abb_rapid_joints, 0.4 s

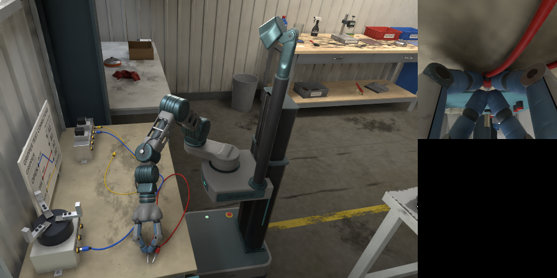R joints 32 -83 38 96 -24 8 -69, 445 438 24, 3 70 -72, -68 54 49, 11, tips 0 -19 157, 19 0 157, 0 11 154, -11 0 154. Torso joints 501. Base. Camera 416 1074 928, -20 -80 -56, -98 19 7
MoveAbsJ [31.9,-83.2,37.6,95.9,-24.5,7.7,-69.1], vmax, fine, tool0;
g_MoveTo 11.0;
Set_thumb [0.0,-19.1,156.6];
Set_index [18.9,0.0,156.7];
Set_middle [0.0,10.9,154.0];
Set_ring [-10.8,0.0,154.1];
Set_torso [501.0];
Set_base [0.0,0.0,0.0];

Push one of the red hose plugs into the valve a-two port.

MoveAbsJ [31.4,-83.2,33.5,96.1,-23.8,11.2,-66.5], vmax, fine, tool0;
g_MoveTo 0.0;
Set_thumb [0.0,-6.4,148.4];
Set_index [-2.9,0.0,143.7];
Set_middle [0.0,-3.1,143.9];
Set_ring [2.9,0.0,143.7];
Set_base [-0.1,0.0,0.0];
